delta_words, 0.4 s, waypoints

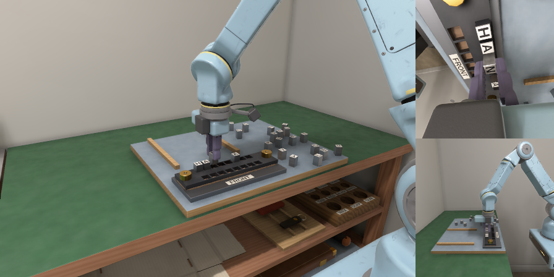R 16 284 616, 0 100 1, -49 -1 87, 15. Camera 363, 0 37 93, 100 0 0

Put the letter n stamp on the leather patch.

R down 16 close 6
